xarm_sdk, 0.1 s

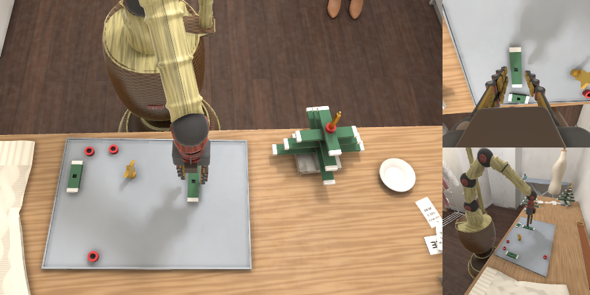R 559 146 73, 0 -1 -100, -3 -100 1, 43. Base. Camera 955 174 1080, -43 5 -90, 3 100 4
arm.set_servo_cartesian([558.6, 146.3, 73.0, 179.5, -0.1, -1.9])
arm.set_gripper_position(277)
base.move(0.0, 0.0, 0.0)

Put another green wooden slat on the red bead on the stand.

arm.set_servo_cartesian([559.7, 146.3, 63.5, 179.5, -0.1, -1.9])
